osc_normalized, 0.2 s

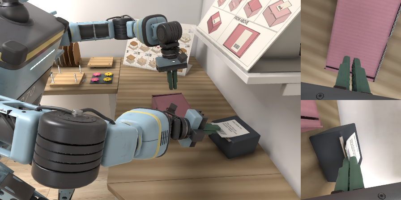R 713 -92 87, 91 31 -28, 26 9 96, 0. L 592 116 134, 12 -10 -99, -98 -19 -10, 6. Base. Camera 489 -612 517, 2 85 -53, 100 -1 2

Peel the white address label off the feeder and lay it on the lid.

[0.002, -0.004, 0.009, 0.000, 0.000, 0.000, 1.00, 0.095, 0.118, 0.050, -0.061, -0.004, 0.000, 1.00, 0.000, 0.000, 0.000]
